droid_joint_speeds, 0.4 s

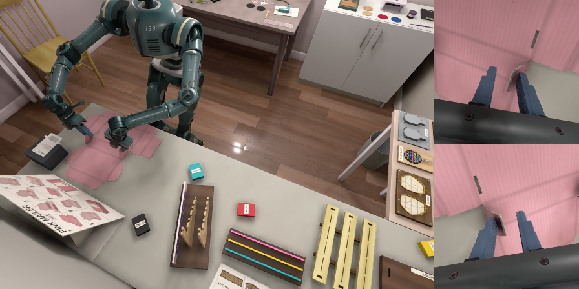R joints 76 17 -79 55 93 -77 30, 584 -59 63, -4 35 -94, -8 93 35, 30. L joints 71 30 -73 70 87 -77 42, 569 126 62, 3 -34 -94, -9 94 -34, 30. Torso joints 372. Base. Camera 884 806 976, -49 -26 -83, -47 88 1

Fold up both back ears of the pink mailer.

[-0.14, -0.11, 0.07, -0.12, 0.03, 0.15, -0.09, 0.73, -0.13, -0.11, 0.04, -0.11, 0.01, 0.19, -0.07, 0.73, 0.000, 0.000, 0.000, 0.000]
